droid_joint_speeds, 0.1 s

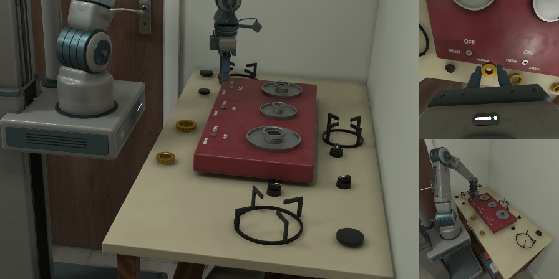R joints -68 24 -38 121 22 42 1, 398 241 945, 0 0 -100, 24 -97 0, 35. Torso joints 521. Base. Camera 597 -1652 1627, -11 90 -42, 99 14 3

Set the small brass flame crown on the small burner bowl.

[0.52, 0.10, -0.01, -0.39, -0.03, 0.31, -0.40, 0.77, 0.000, 0.000, 0.000, 0.00]
